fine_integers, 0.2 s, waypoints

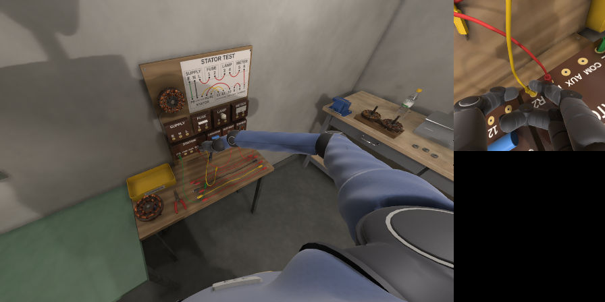R 945 -163 124, 69 21 -70, 22 85 47, 1, tips 0 -32 170, 15 8 176, -15 -25 120. Base. Head -20 45. Camera 134 -34 930, 66 -23 -72, -34 -94 0
94516,-16320,12436,5034,23441,4966,83,0,-3189,16965,1517,790,17558,-1517,-2502,11962,0,0,0,-3424,7920

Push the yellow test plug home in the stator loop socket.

93845,-16553,13253,5033,23437,4957,31,0,-3176,16966,1517,121,17170,-1517,-2530,12001,1,-2,2,-3419,7919
